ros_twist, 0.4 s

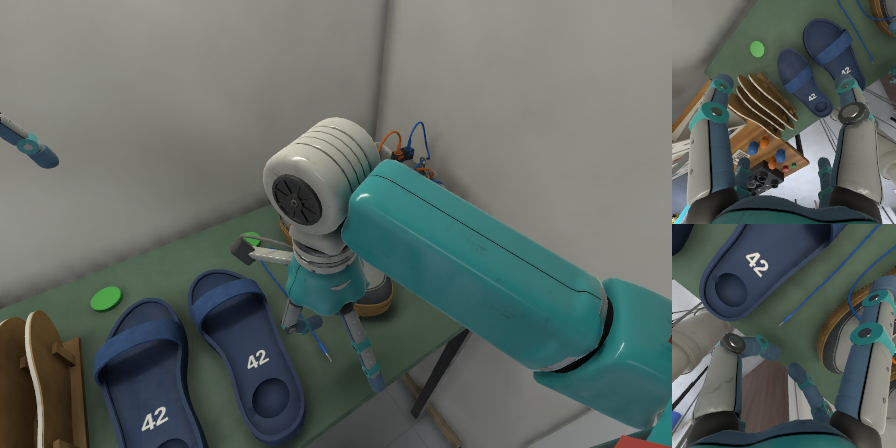R 310 -157 105, 0 0 -100, -4 -100 0, 16, tips 0 -14 111, 96 0 108, 0 15 111, -96 0 109. L 479 88 312, 0 0 -100, 0 -100 0, 126, tips 0 73 123, 73 0 123, 0 -73 123, -73 0 123. Base. Head -36 44. Camera 142 -48 463, 58 -42 -70, -59 -81 0

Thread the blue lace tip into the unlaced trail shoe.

right_twist: {linear: {x: 0.002, y: 0.002, z: -0.018}, angular: {x: 0.00, y: 0.00, z: 0.00}}
right_gripper: {position: 0.016}
right_thumb: {thumb_x: 0.000, thumb_y: 0.000, thumb_z: 0.000}
right_index: {index_x: 0.000, index_y: 0.000, index_z: 0.000}
right_middle: {middle_x: 0.000, middle_y: 0.000, middle_z: 0.000}
right_ring: {ring_x: 0.000, ring_y: 0.000, ring_z: 0.000}
left_twist: {linear: {x: 0.000, y: 0.000, z: 0.000}, angular: {x: 0.00, y: 0.00, z: 0.00}}
left_gripper: {position: 0.126}
left_thumb: {thumb_x: 0.000, thumb_y: 0.000, thumb_z: 0.000}
left_index: {index_x: 0.000, index_y: 0.000, index_z: 0.000}
left_middle: {middle_x: 0.000, middle_y: 0.000, middle_z: 0.000}
left_ring: {ring_x: 0.000, ring_y: 0.000, ring_z: 0.000}
cmd_vel: {linear: {x: 0.000, y: 0.000}, angular: {z: 0.000}}
head: {pan: 0.00, tilt: 0.00}
